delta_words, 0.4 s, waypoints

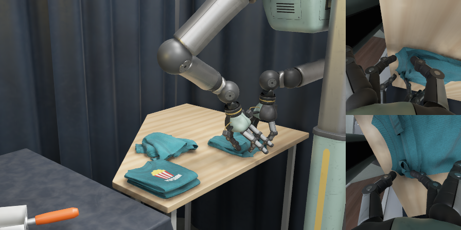R 353 565 1573, -4 100 4, -59 -5 80, 30, tips 0 -25 145, 23 102 129, 0 23 147, -23 103 129. L 267 566 1478, 32 94 15, -76 15 64, 30, tips 0 25 145, 23 -102 129, 0 -23 147, -23 -100 131. Base. Camera 1353, 0 29 96, 100 -1 0

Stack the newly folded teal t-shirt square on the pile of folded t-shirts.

R right 2 up 23 near 1 tipaway 0 close 1t500500500i500500500m500500500r500500500 L right 1 up 24 near 4 tipaway 0 close 1t500501500i500500500m500500500r500498498 B499500500
